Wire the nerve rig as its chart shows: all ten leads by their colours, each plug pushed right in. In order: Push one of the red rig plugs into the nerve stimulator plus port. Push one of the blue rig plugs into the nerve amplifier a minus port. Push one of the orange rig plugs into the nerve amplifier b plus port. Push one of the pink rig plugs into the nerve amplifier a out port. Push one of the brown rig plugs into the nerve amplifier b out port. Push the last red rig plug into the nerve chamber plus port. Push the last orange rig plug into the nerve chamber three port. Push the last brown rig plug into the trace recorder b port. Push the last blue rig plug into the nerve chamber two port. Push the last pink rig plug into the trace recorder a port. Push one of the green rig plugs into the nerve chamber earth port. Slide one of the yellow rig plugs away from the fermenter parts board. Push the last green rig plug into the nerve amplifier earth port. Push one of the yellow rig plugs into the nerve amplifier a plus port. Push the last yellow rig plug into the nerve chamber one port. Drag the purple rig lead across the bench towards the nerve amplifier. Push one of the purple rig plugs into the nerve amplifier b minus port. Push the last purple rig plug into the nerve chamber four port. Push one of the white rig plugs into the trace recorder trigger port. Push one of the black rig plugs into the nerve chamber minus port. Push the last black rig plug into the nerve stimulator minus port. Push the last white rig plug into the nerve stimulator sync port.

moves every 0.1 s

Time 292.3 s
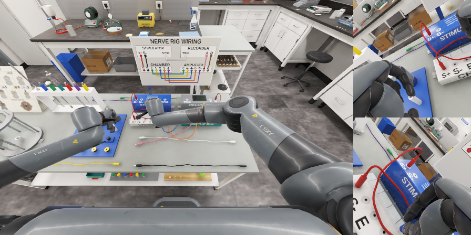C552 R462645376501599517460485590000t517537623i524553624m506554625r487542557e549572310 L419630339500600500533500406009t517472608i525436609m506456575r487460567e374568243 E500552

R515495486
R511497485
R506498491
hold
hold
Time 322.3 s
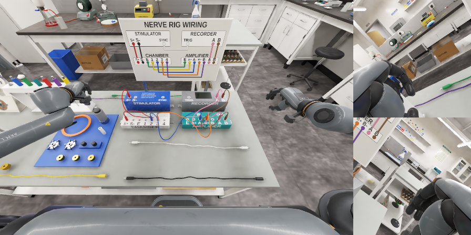C552 R607598350500587549501451587027t517525623i525569625m506569625r487540566e622524231 L391603363489593535527537411009t518472607i526436609m506456574r487460567e371556240 E500552

hold
hold
hold
L500505510498500499500
L499509520495500498500
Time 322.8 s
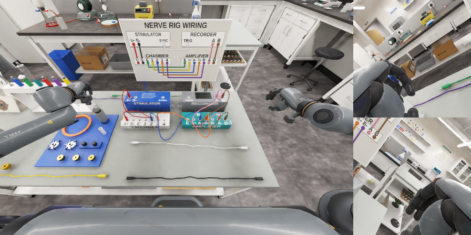C552 R607598350500587549501451587027t517525623i525569625m506569625r487540566e622524231 L391604365490593534527536411009t518472607i526436609m506456574r487460567e372557242 E500552

L499514532492499498500
L500518540490499497500
L502519544489500497500
R500500500 L501519545489500497500
L501518544489499497500
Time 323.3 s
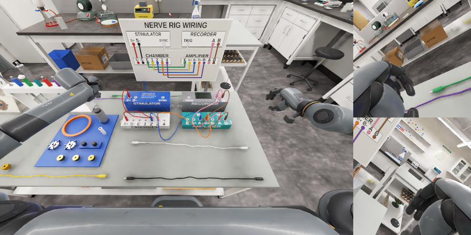C552 R607598350500587549501451587027t517525623i525569625m506569625r487540566e622524231 L391614387496599514530515406009t518472607i526436609m506456574r487460567e379569266 E500552

L500519543490499497500
L500523542491499498500
L500528538493499499500
L500533531496499499500
L499537524
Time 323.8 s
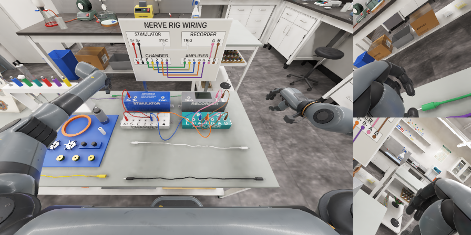C552 R607598350500587549501451587027t517525623i525569625m506569625r487540566e622524231 L392629406501600500532500405009t518472607i526436609m506456574r487460567e398574291 E500552

L499533517500500501500
L499524511
L498513506
L498506501
hold
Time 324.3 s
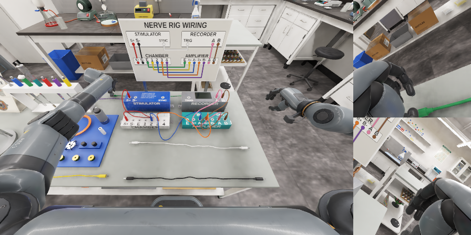C552 R607598350500587549501451587027t517525623i525569625m506569625r487540566e622524231 L391638411500600500532500405009t518472607i526436609m506456574r487460567e410576299 E500552

hold
hold
L500500500
L500501499500499500500
L499503498500498500500
L498504497500497500500
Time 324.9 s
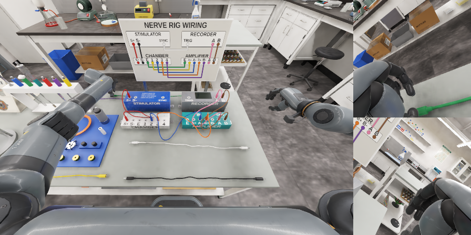C552 R607598350500587549501451587027t517525623i525569625m506569625r487540566e622524231 L391638410500600500532500405009t518472607i526436609m506456574r487460567e410577299 E500552

L498504496500497500500
L498504496500497500500
L499504498
L499505499
L500506500
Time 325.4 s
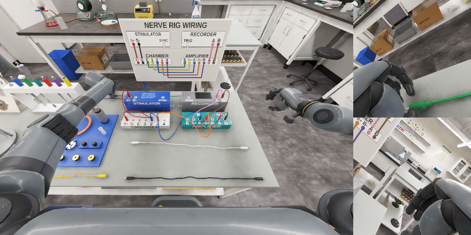C552 R607598350500587549501451587027t517525623i525569625m506569625r487540566e622524231 L390641409500600500537500407009t518472607i526436609m506456574r487460567e409578298 E500552

L500506500
L500506500
L500506499
L500500500
hold
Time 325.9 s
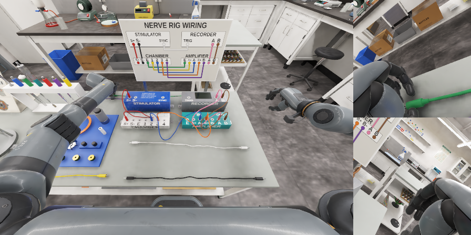C552 R607598350500587549501451587027t517525623i525569625m506569625r487540566e622524231 L390642409500600500537500407009t517472607i526436609m506456574r487460567e410579299 E500552

Lt500500501
hold
hold
Lt500499500
Li500502500
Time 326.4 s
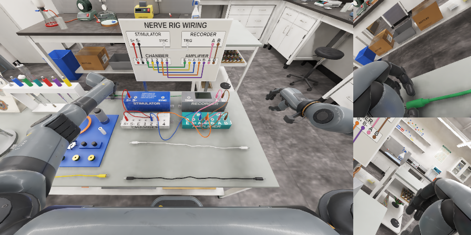C552 R607598350500587549501451587027t517525623i525569625m506569625r487540566e622524231 L390642409500600500537500407009t517471608i526436609m506456574r487460567e410578298 E500552

Lt500496500i500505500
hold
Li500505500
Lt500498500i500505500
Lt500497500i500505500
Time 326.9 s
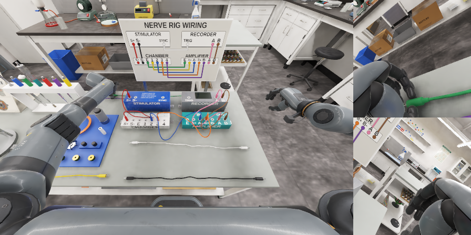C552 R607598350500587549501451587027t517525623i525569625m506569625r487540566e622524231 L390642409500600500537500407002t517468608i525443609m506456574r487460567e410578298 E500552

Lt500497500i500501500
L500501500t500498499i500502499
Lt501496497i500505497m500500498r500500498
Lt501495497i500507497m500500497r500500497
L500501500m500500497
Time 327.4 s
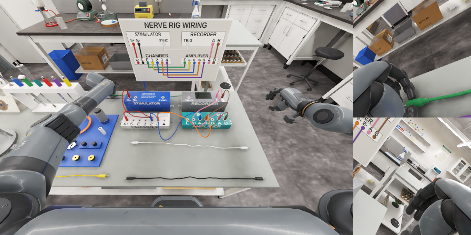C552 R607598350500587549501451587027t517525623i525569625m506569625r487540566e622524231 L390642409500600500537500407000t517467607i525445609m506456572r487459564e410578298 E500552

L500501500m500500497r500500497
Lt501494498m500500497r500500497
Lm500500497r500500497
hold
L500502500m500500497r500500497
hold
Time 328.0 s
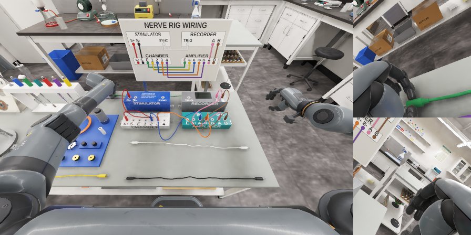C552 R607598350500587549501451587027t517525623i525569625m506569625r487540566e622524231 L390642409500600500537500407000t517467607i525445609m506456568r487459560e410578298 E500552

hold
L501483500500501499500t501493498i499506497m500499498r500499498
L502464501500503499500t501490496i499509495
L502454501501504500500t502490496m500499498r500499499
L503454500502504500500t502490496i499510495r500499499
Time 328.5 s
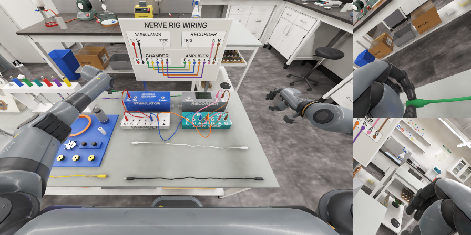C552 R607598350500587549501451587027t517525623i525569625m506569625r487540566e622524231 L391630409500600500533500406000t516466607i525446609m506455564r487458557e405575296 E500552

L503454499503503501500
L503455500504503501500
L502456500505503501500
L502455499507503501500e483486490
L502455498508503501500
